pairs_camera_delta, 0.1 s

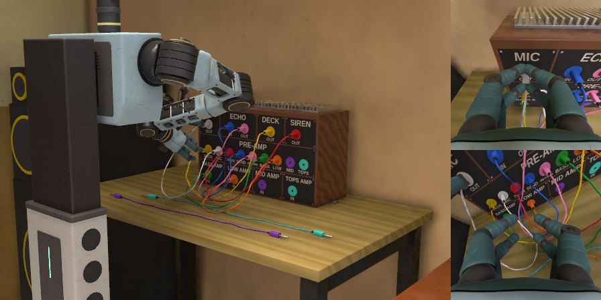R -106 0 1914, 59 37 72, 50 54 -68, 24, tips 19 -20 131, 19 20 131, -19 20 131, -19 -20 131. L -87 -109 2077, 63 19 76, 75 12 -65, 0, tips 18 3 130, 19 -6 132, -19 -6 131, -19 7 131. Base. Camera 511, 0 -98 -18

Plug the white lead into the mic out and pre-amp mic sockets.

R: position x=+1 y=+1 z=+2 rotation rx=-0.1 ry=+0.0 rz=+0.1 grip=-1 index index_x=+0 index_y=+0 index_z=+0 middle middle_x=+0 middle_y=+0 middle_z=+0 ring ring_x=+0 ring_y=+0 ring_z=+0 | L: position x=+10 y=-1 z=+14 rotation rx=+0.2 ry=+0.0 rz=-0.2 thumb thumb_x=+0 thumb_y=-29 thumb_z=-21 index index_x=+0 index_y=+43 index_z=-39 middle middle_x=+0 middle_y=+42 middle_z=-36 ring ring_x=+0 ring_y=-41 ring_z=-35 | base forward=+0 left=+0 turn_left=+0.0
